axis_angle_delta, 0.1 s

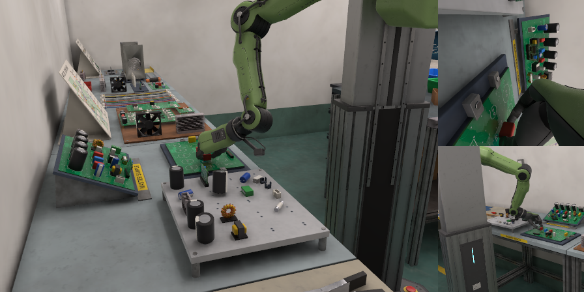R -92 -552 -5, -74 -14 -65, 19 -98 0, 13, tips 16 27 124, 16 64 125, 7 45 62, -11 43 56. Base. Camera 1022 -637 414, -94 10 -33, 12 99 -2

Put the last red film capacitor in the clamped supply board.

position: -0.1 -0.1 -0.1; rotation: 0.73 -0.21 -0.65 0.3; gripper: 0.0; thumb: 0.1 0.8 -0.2; index: 0.1 -0.8 -0.2; middle: 0.0 0.0 0.0; ring: 0.0 0.0 0.0
base: 0.0 0.0 0.0
